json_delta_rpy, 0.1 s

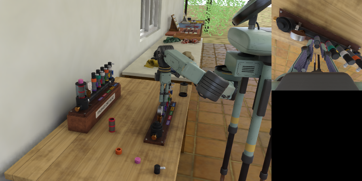R 542 2 961, 0 0 -100, 25 -97 0, 22. Base. Camera 559 1189 1459, 10 -93 -36, -99 -12 2

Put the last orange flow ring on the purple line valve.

{"arm": {"position": {"x": 9.0, "y": 14.6, "z": 7.0}, "rotation": {"roll": 0.0, "pitch": 0.1, "yaw": 2.6}, "grip": 0.39}}
